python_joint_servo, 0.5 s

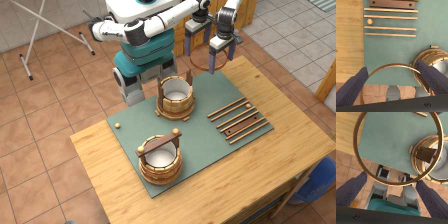R joints 116 -9 -83 81 -63 97 -97, 320 121 267, -2 -1 -100, 17 -99 0, 112. L joints 126 30 -108 89 -61 92 65, 473 147 269, 3 1 -100, 17 -98 -1, 112. Torso joints 384. Base. Camera 1204 -556 1282, -51 29 -81, 52 85 -2
right.servo_j([2.027, -0.151, -1.450, 1.415, -1.108, 1.685, -1.694])
right.gripper.move(0.112)
left.servo_j([2.195, 0.521, -1.884, 1.554, -1.068, 1.601, 1.131])
left.gripper.move(0.112)
torso.move(0.384)
base.move(0.000, 0.000, 0.000)

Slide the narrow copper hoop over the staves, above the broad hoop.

right.servo_j([2.030, -0.144, -1.453, 1.416, -1.127, 1.677, -1.695])
left.servo_j([2.193, 0.523, -1.880, 1.557, -1.047, 1.609, 1.130])
base.move(0.000, 0.000, -0.063)
